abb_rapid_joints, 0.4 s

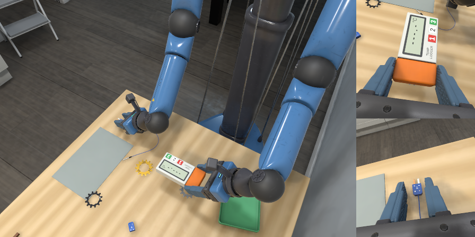R joints -13 18 44 -50 -86 -57, 460 -305 24, -7 -80 -59, -100 9 0, 32. L joints 2 22 60 47 -85 84, 564 66 121, 1 -73 -68, -100 -2 0, 65. Torso joints 832. Base. Camera 865 182 820, -52 -31 -79, -52 85 1
T_ROB_R: MoveAbsJ [-12.6,17.6,43.7,-50.1,-86.1,-56.9], vmax, fine, tool0;
T_ROB_R: g_MoveTo 31.5;
T_ROB_L: MoveAbsJ [1.5,22.3,59.8,47.2,-85.0,83.7], vmax, fine, tool0;
T_ROB_L: g_MoveTo 65.5;
Set_torso [832.4];
Set_base [0.0,0.0,0.0];

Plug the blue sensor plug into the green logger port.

T_ROB_R: MoveAbsJ [-12.6,17.9,42.7,-50.2,-85.6,-56.4], vmax, fine, tool0;
T_ROB_L: MoveAbsJ [1.6,22.2,59.8,47.3,-85.0,83.7], vmax, fine, tool0;
T_ROB_L: g_MoveTo 55.8;
Set_base [-0.1,-0.2,0.0];
